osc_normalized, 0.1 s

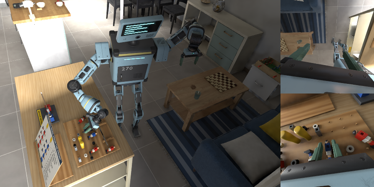R 454 -456 40, 11 -72 -69, -99 -17 1, 30. L 334 367 513, 0 0 -100, 0 -100 0, 110. Base. Camera 1423 -359 1403, -67 23 -71, 25 97 8

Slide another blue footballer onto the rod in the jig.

[0.000, 0.000, 0.000, 0.000, 0.000, 0.000, 0.45, 0.000, 0.000, 0.000, 0.000, 0.000, 0.000, -1.00, 0.000, 0.000, 0.000]
